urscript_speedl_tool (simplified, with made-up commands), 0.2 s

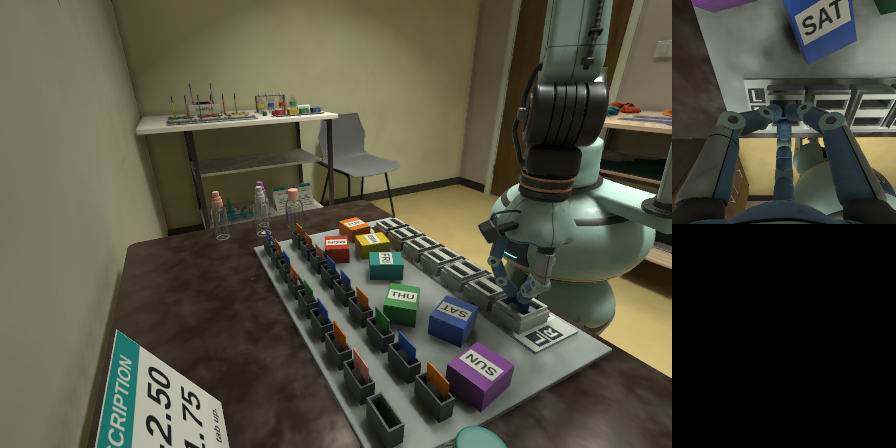R 269 301 428, -1 100 0, 9 0 100, 7, tips 0 -11 146, 9 4 146, -11 7 147. Base. Camera 376, -1 40 92, 100 3 0

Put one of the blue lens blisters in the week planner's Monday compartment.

speedl(in_tool([0.021, -0.018, -0.042, -0.04, -0.02, -0.28]), a=5)
rq_move(209)
set_thumb([0.000, -0.020, 0.000])
set_index([0.019, 0.014, 0.000])
set_middle([-0.017, 0.010, -0.002])
set_base([0.000, 0.000, 0.00])
